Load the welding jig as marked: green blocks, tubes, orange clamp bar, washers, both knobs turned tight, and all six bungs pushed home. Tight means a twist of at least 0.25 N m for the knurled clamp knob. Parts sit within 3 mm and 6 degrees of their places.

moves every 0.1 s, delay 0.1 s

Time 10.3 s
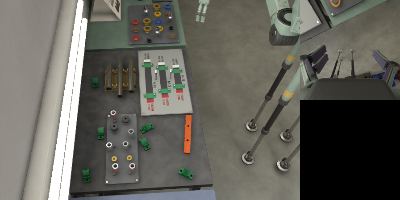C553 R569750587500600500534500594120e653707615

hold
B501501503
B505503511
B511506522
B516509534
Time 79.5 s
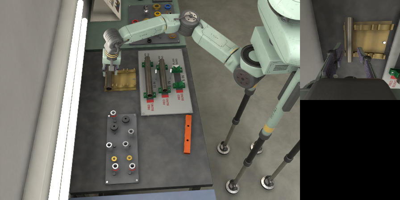C553 R444770500482598513598517506043e538717524

hold
hold
R500510500
R499520500501501500500
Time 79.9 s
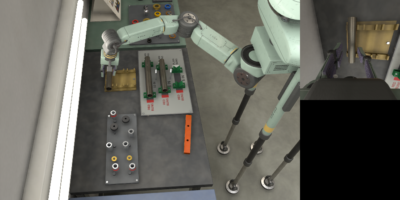C553 R443771500482598512598518506043e538718525

R499527500
R499525499500500500460
R500517500500500500460
R501507500500500500460
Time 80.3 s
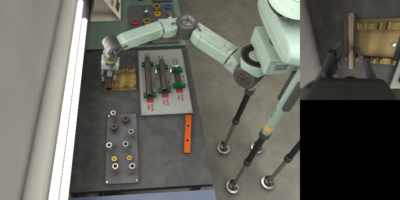C553 R443781499482597513598517505040e538722525

R500501500500500500463
hold
hold
hold
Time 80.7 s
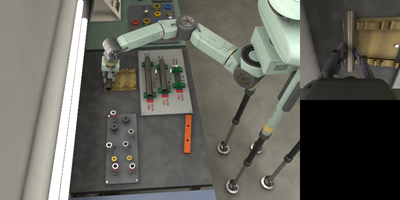C553 R443781499482597513598517505029e538722525

hold
hold
R500494500
R501486500
R503475500
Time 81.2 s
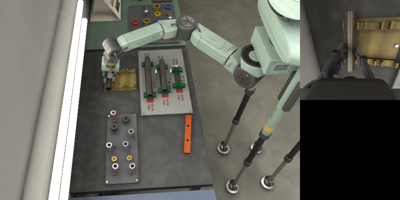C553 R443781499482598513598517505029e538721525

R509468500
R523470500
R538477501
R549483502
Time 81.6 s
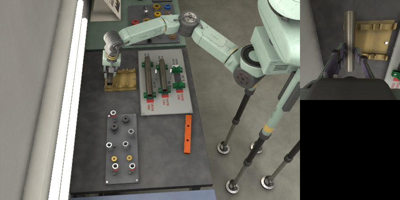C553 R449770499482597513598518505029e544714530

R553486501
R555488500
R555488501e539492524
R553488501e538493521
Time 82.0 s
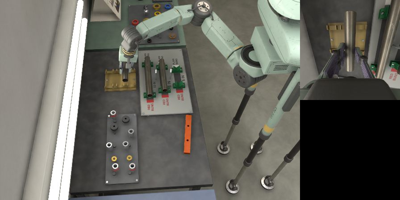C553 R468765500481597514598518505029e556710538

R553489501
R553489501
R554490501
R555493501
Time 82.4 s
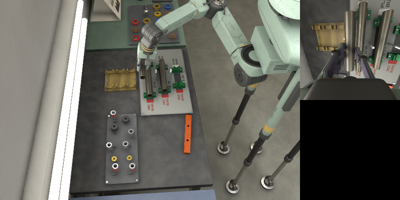C553 R492760500481597513598518505029e578706548

R554497501
R556499501
R555499501501500499500
R555500501
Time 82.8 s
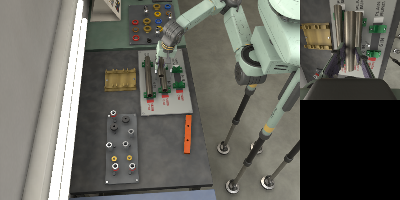C553 R514759501482597513598518505029e596706552

R552502500
R541504500
R527505500
R513503501
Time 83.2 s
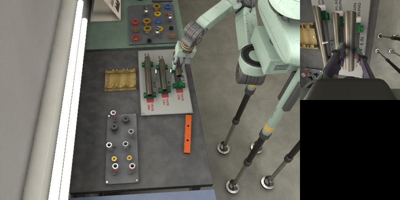C553 R533760501482597514598518505029e611709554

R505501500
hold
hold
R499506500
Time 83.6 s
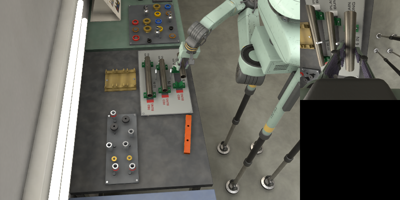C553 R535761501482597514598517505029e612710554

R498515500
R496525500500499500500
R495530499
R495528499
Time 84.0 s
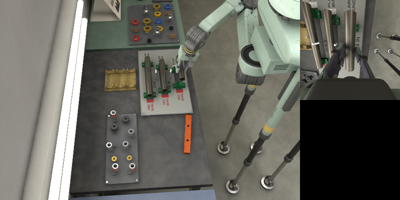C553 R534769501483597514598517506029e610713555

R496523499
R497515500
R499508500
R500503500
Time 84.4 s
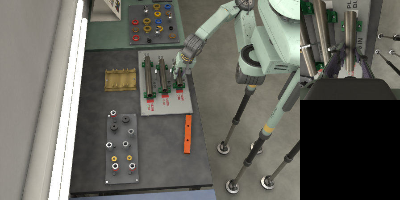C553 R532778501482597514598517506029e608716556

hold
hold
R500501500499500500510
R500500500499500500506
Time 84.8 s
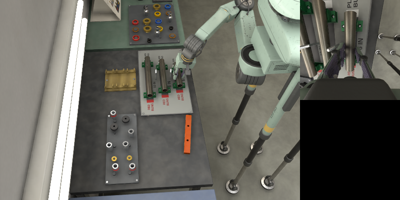C553 R533778501482597514598517506029e608716556

R500499500
R500496500
R501492500
R503486500
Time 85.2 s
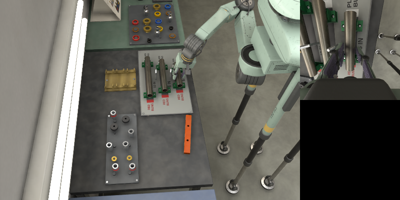C553 R533777501482597513598517506035e609716556

R504477498
R505472493500500499505
R505478480499501499500
R504489465498502498500
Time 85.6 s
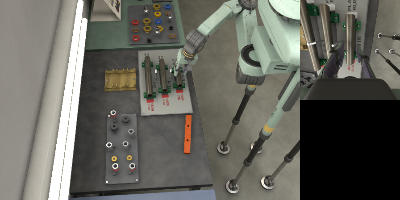C553 R534768499482598513598517506036e608711555

R503499453497503497500
R502503448497503497500e445488490
R502505445497503497500e437496488
R502506446496503496500e433505485
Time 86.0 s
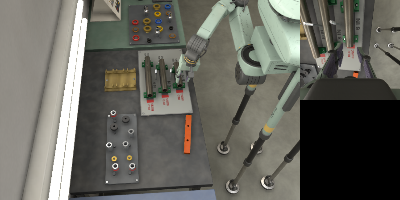C553 R536767480486598511599514501040e587706550

R503507447496503496500e434507480
R503509446496503497500e438501473
R502510446497503497500e439503468
R502510448497503497500e442509466
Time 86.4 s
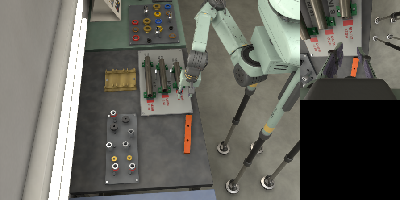C553 R537770460491599507600509497040e567706543

R503512447496503497500e446508462
R502513447496503497500
R502513448496503497500
R502513450497503497500
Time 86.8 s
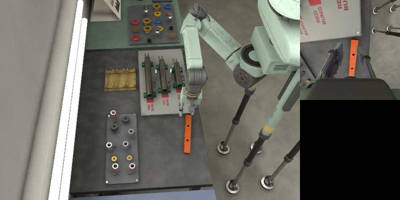C553 R538775436496600503600504492040e540708522

R502511461497503498500
R501508473498502498500
R500504487
R499501496499500500500
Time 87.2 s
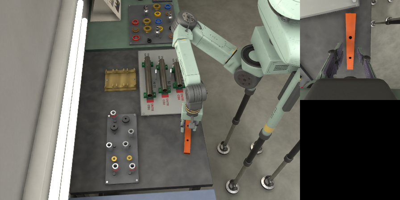C553 R539779422500600501599500488040e532708511

R500500500
hold
hold
hold
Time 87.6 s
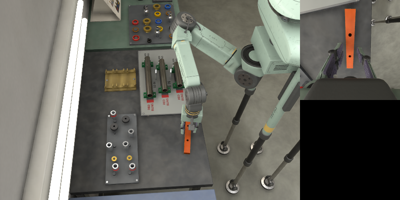C553 R539779421500600500599500488040e532708511

R500507500
R500514500
R500518500
R499517501499500500460
R500511501
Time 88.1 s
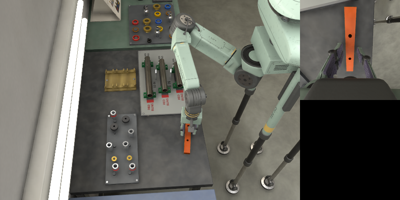C553 R539785421500600500599500489040e531711511

R500505500
hold
hold
hold
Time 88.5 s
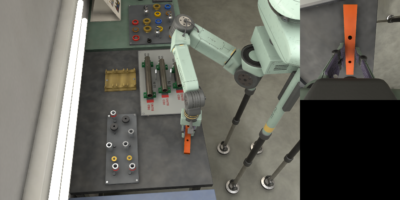C553 R539787422500600499599500488026e531711511

hold
hold
R500494501
R499488503500501500500
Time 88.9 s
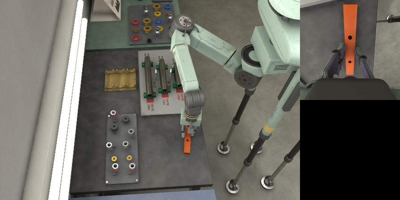C553 R539787422500600499599500488026e531711511

R497482510500505500500
R494479519500510500500
R491480529500515500500
R489483536501518500500
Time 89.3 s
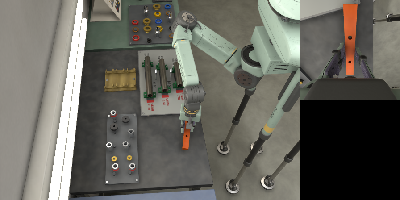C553 R537780427500600499598500479026e538708519

R488486538501519500500
R488486538500519500500
R488487539500519500500
R488487540500519500500
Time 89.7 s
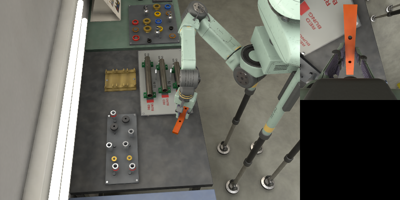C553 R532774443499600499589500454026e552706533

R487488540501520500500
R487489540501520500500
R487489540501520500500
R487489540500519500500
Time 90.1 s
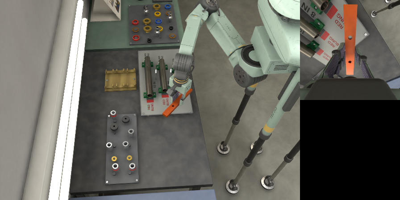C553 R527769459499600500572500431026e566705542

R488490540500519500500
R488490540500519500500
R487490540501519500500
R487490540501519500500
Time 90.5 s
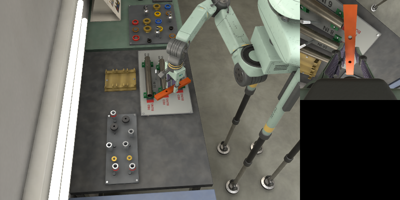C553 R522766473499600499553500416026e576705547

R487490540500520500500
R488491540500520500500
R488494539501519500500
R488497538501518501500
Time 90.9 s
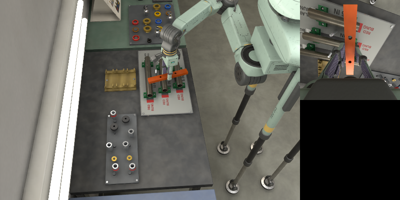C553 R516761492500600499524499403026e587704550

R490500531500514501500
R493501522500510500500
R496501510501505500500
R499500503
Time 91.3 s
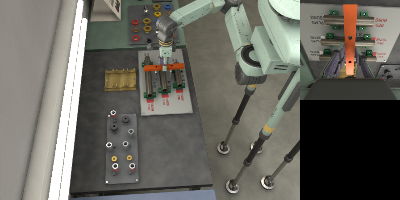C553 R512762504500600499506500400026e590704550

hold
hold
R501504499499500500500
R501510499499500499500
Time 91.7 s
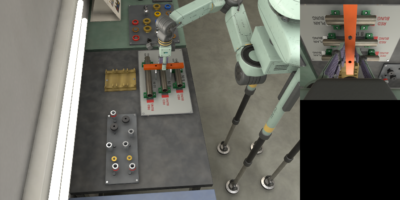C553 R512762504499600500506500400026e590704551

R501514500
R500514500
R500515500
R500515500
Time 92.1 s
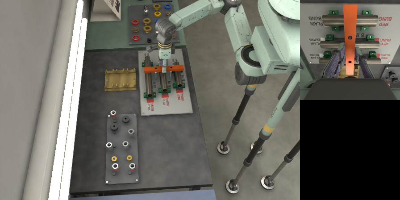C553 R513768504500600500506500400026e590707551

R500512500
R500509500
hold
hold
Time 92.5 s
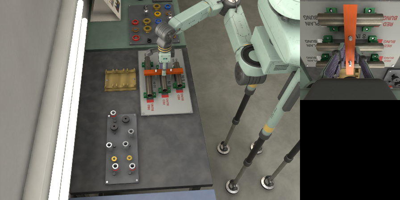C553 R513772504500600500506500400026e589708552

hold
R500500500500500500514
hold
R500499500
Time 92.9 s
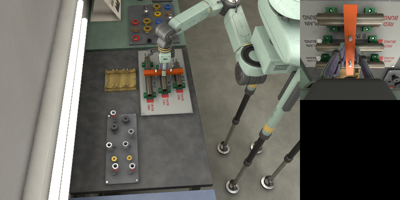C553 R513772504500600500506500400030e589708552

R500497500
R500492500
R499486498
R496479492500496500500
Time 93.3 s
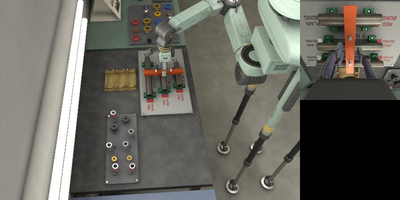C553 R513769503500600500506500400040e590707552

R492476483500492500496
R485481470500487500500
R479490458500483500500
R477498453500480500500
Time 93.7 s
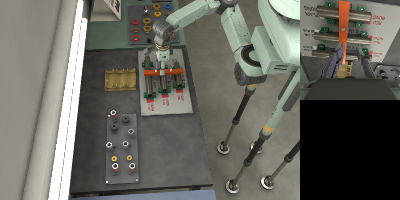C553 R507762492500600500523500403036e579704547

R477502453500480500500e452505481
R476503452500480500500
R476504451500480500500
R477503452500480500500
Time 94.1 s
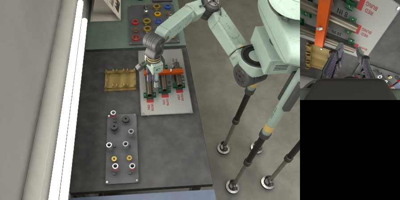C553 R497763472501600500549500413036e559705538

R477503452499480501500
R476503452499480501500
R477503453500480501500
R477504453500480500500
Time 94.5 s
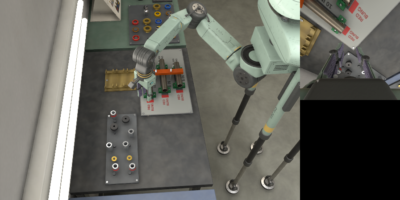C553 R488764453501600500572500431036e542707524

R476505453500480500500
R476505453499480501500
R476505452499480501500
R477505452499480501500
